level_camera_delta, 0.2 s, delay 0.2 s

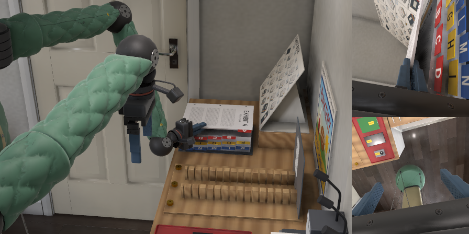R -89 594 1034, 0 100 0, -15 0 -99, 110. L 82 982 1834, 76 0 65, 0 100 0, 4. Base. Camera 1081, -1 46 89, 100 2 0

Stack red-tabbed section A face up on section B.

R499499500 L500498501500499499496 B500500500
